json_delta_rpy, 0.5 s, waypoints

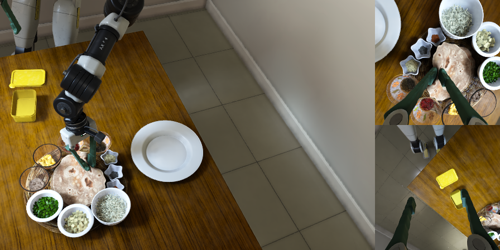R 354 32 246, 0 0 -100, 0 100 0, 124. L 687 449 62, 21 22 -95, 82 -57 5, 5. Camera 1305 736 1202, -60 -1 -80, -19 97 13

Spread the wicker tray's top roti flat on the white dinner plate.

{"right": {"position": {"x": -0.4, "y": 0.7, "z": 0.3}, "rotation": {"roll": 0.0, "pitch": 0.1, "yaw": 0.0}}, "left": {"position": {"x": -13.9, "y": 9.8, "z": -34.2}, "rotation": {"roll": -5.2, "pitch": -6.8, "yaw": -0.1}, "grip": 0.13}}
